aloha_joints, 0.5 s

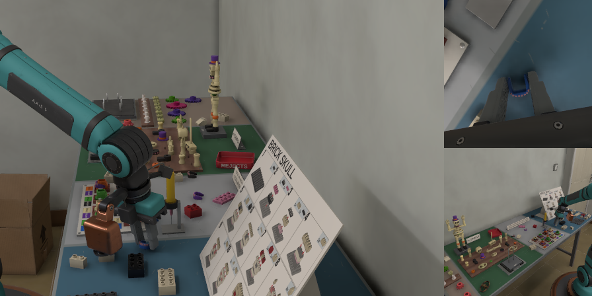R joints 28 -7 124 16 61 91, 520 -188 21, 14 19 -97, 80 -60 0, 28. Base. Camera 591 -1406 641, 7 94 -32, 100 -7 0
[0.494, -0.114, 2.170, 0.272, 1.065, 1.588, 0.26, 0.000, 0.000, 0.000]

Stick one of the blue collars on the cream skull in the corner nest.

[0.380, -0.248, 2.156, 0.189, 1.104, 2.160, 0.24, 0.000, 0.000, 0.000]
